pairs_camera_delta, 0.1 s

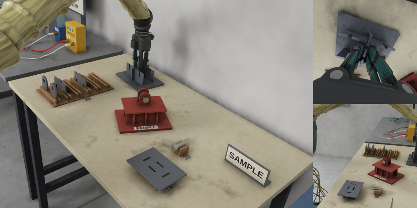R -76 -181 1525, -7 86 50, 59 45 -67, 20. Base. Camera 708, 8 -86 -51

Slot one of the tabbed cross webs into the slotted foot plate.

position x=-9 y=-27 z=-23 rotation rx=+0.3 ry=-3.6 rz=-2.1
